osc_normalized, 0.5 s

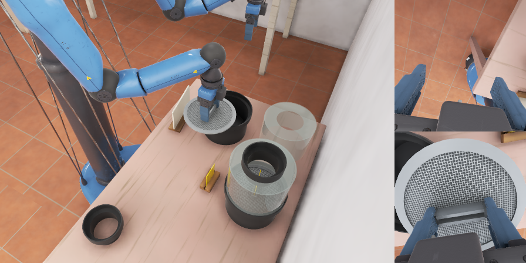R 440 -8 977, 0 -1 -100, -16 -99 1, 67. L 478 418 1038, 0 0 -100, 0 -100 0, 94. Base. Camera 634 -689 1728, -21 60 -77, 94 33 0

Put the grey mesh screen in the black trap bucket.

[0.226, 0.502, -0.167, 0.007, -0.002, -0.014, -0.14, 0.000, 0.000, 0.000, 0.000, 0.000, 0.000, -1.00, 0.000, 0.000, 0.000]
